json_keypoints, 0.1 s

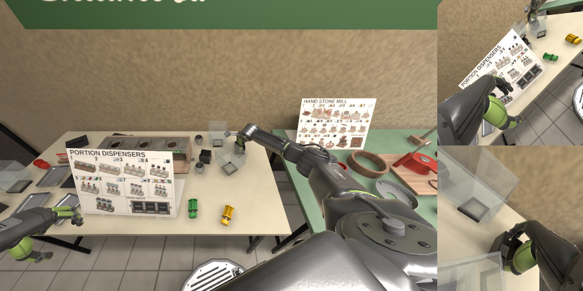R 630 -377 52, 0 0 -100, 93 -37 0, 51, tips 15 14 124, 24 80 125, 6 80 125, -10 43 56, -22 42 50. L 332 301 253, 0 0 -100, -82 58 0, 59, tips 15 -10 125, 24 -84 125, 6 -84 126, -10 -40 66, -22 -39 60. Base. Head -21 45. Camera 98 -29 675, 66 -26 -71, -37 -93 0
{"right": {"points": [630.0, -376.9, 172.0, 597.4, -363.6, 52.0, 663.2, -389.9, 52.1], "thumb": [15.1, 14.1, 124.4], "index": [23.7, 79.7, 125.1], "middle": [6.2, 80.2, 125.3], "ring": [-10.0, 43.4, 55.7], "little": [-21.8, 42.2, 50.5]}, "left": {"points": [331.8, 301.1, 373.4, 299.5, 323.5, 253.3, 364.1, 277.8, 253.5], "thumb": [15.2, -9.9, 124.6], "index": [24.1, -83.8, 125.2], "middle": [6.5, -84.3, 125.6], "ring": [-10.0, -40.2, 65.9], "little": [-21.6, -38.8, 59.5]}, "base": [0.0, 0.0, 0.000], "head": [-0.375, 0.782]}

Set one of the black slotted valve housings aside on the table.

{"right": {"points": [629.6, -377.1, 165.9, 604.0, -366.7, 45.8, 655.9, -387.5, 45.9], "thumb": [16.3, 36.7, 120.1], "index": [22.8, 68.0, 123.5], "middle": [5.5, 68.4, 122.2], "ring": [-10.1, 43.6, 55.6], "little": [-21.4, 42.2, 50.4]}, "left": {"points": [331.7, 301.0, 373.4, 299.6, 323.4, 253.4, 364.0, 277.8, 253.5], "thumb": [15.2, -9.5, 124.6], "index": [24.1, -84.4, 125.1], "middle": [6.4, -84.6, 125.6], "ring": [-10.0, -40.3, 65.2], "little": [-21.4, -38.8, 59.5]}, "base": [0.0, -0.1, 0.000]}
